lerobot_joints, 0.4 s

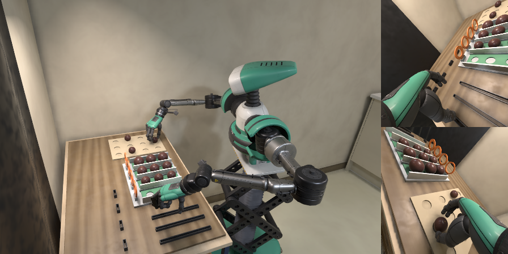R joints 37 66 -29 101 90 -59 -31, 518 -286 898, 6 7 -100, 67 74 9, 44, tips 15 18 124, 23 77 125, 7 77 125, -10 40 65, -21 39 59. L joints 86 98 -79 118 91 -46 0, 465 378 978, 9 -3 -100, -94 34 -10, 71, tips 15 -4 125, 24 -90 126, 7 -89 125, -10 -40 66, -21 -39 59. Torso joints 242. Base. Camera 501 1096 1681, -13 -88 -45, -99 12 4
{"right_j1.pos": 36.5, "right_j2.pos": 66.0, "right_j3.pos": -28.9, "right_j4.pos": 101.2, "right_j5.pos": 90.1, "right_j6.pos": -58.9, "right_j7.pos": -30.7, "right_grip.pos": 46, "right_thumb_x.pos": 15.2, "right_thumb_y.pos": 17.8, "right_thumb_z.pos": 124.1, "right_index_x.pos": 23.3, "right_index_y.pos": 77.0, "right_index_z.pos": 125.2, "right_middle_x.pos": 6.7, "right_middle_y.pos": 76.6, "right_middle_z.pos": 125.1, "right_ring_x.pos": -10.2, "right_ring_y.pos": 40.2, "right_ring_z.pos": 65.3, "right_little_x.pos": -21.2, "right_little_y.pos": 39.1, "right_little_z.pos": 58.8, "left_j1.pos": 85.9, "left_j2.pos": 98.4, "left_j3.pos": -79.2, "left_j4.pos": 117.6, "left_j5.pos": 91.4, "left_j6.pos": -46.1, "left_j7.pos": -0.5, "left_grip.pos": 74, "left_thumb_x.pos": 14.5, "left_thumb_y.pos": -3.7, "left_thumb_z.pos": 124.7, "left_index_x.pos": 24.1, "left_index_y.pos": -89.6, "left_index_z.pos": 125.7, "left_middle_x.pos": 6.7, "left_middle_y.pos": -89.5, "left_middle_z.pos": 125.1, "left_ring_x.pos": -9.6, "left_ring_y.pos": -39.9, "left_ring_z.pos": 65.7, "left_little_x.pos": -21.4, "left_little_y.pos": -39.0, "left_little_z.pos": 59.3, "t1.pos": 241.6, "forward.pos": 0.0, "left.pos": 0.0, "turn_left.pos": 0.0}

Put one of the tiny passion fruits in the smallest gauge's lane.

{"right_j1.pos": 35.9, "right_j2.pos": 65.7, "right_j3.pos": -29.0, "right_j4.pos": 101.0, "right_j5.pos": 89.8, "right_j6.pos": -58.2, "right_j7.pos": -31.1, "right_grip.pos": 34, "right_thumb_x.pos": 15.3, "right_thumb_y.pos": 22.4, "right_thumb_z.pos": 124.2, "right_index_x.pos": 23.3, "right_index_y.pos": 69.9, "right_index_z.pos": 125.2, "right_middle_x.pos": 6.6, "right_middle_y.pos": 68.9, "right_middle_z.pos": 125.1, "right_ring_x.pos": -9.8, "right_ring_y.pos": 40.3, "right_ring_z.pos": 65.7, "right_little_x.pos": -21.5, "right_little_y.pos": 39.4, "right_little_z.pos": 59.4, "left_j1.pos": 85.9, "left_j2.pos": 98.5, "left_j3.pos": -79.2, "left_j4.pos": 117.6, "left_j5.pos": 91.4, "left_j6.pos": -46.1, "left_j7.pos": -0.5, "left_grip.pos": 74, "left_thumb_x.pos": 14.7, "left_thumb_y.pos": -3.4, "left_thumb_z.pos": 124.5, "left_index_x.pos": 24.0, "left_index_y.pos": -89.7, "left_index_z.pos": 125.7, "left_middle_x.pos": 6.6, "left_middle_y.pos": -89.5, "left_middle_z.pos": 125.1, "left_ring_x.pos": -9.7, "left_ring_y.pos": -40.1, "left_ring_z.pos": 65.0, "left_little_x.pos": -20.8, "left_little_y.pos": -39.1, "left_little_z.pos": 58.4, "t1.pos": 241.6, "forward.pos": -0.1, "left.pos": -0.1, "turn_left.pos": 0.0}
